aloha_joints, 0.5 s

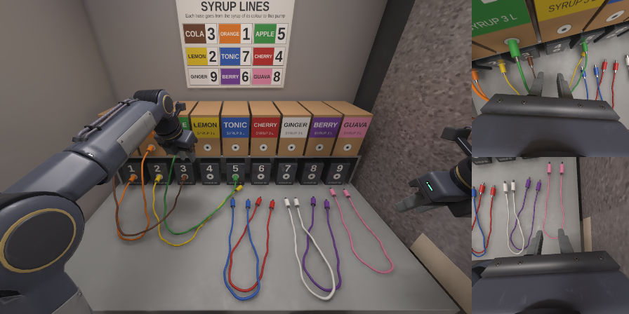R joints -22 -20 -20 87 -26 86 -6, 341 -387 218, 42 0 -91, 0 -100 0, 30. L joints -31 25 -21 59 -7 75 -11, 578 163 202, 42 -14 -90, -33 -94 -1, 27. Torso joints 337. Base. Head 0 31. Camera 62 -1 514, 86 0 -52, 0 -100 0
[-0.533, 0.429, -0.374, 1.032, -0.121, 1.317, -0.187, 0.24, -0.386, -0.342, -0.345, 1.518, -0.450, 1.492, -0.111, 0.28, 0.337, 0.000, 0.000, 0.000, 0.001, 0.542]

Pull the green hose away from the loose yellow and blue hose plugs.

[-0.610, 0.539, -0.345, 1.137, -0.100, 1.264, -0.199, 0.24, -0.387, -0.342, -0.345, 1.518, -0.449, 1.492, -0.111, 0.28, 0.337, 0.000, 0.000, 0.000, 0.000, 0.544]
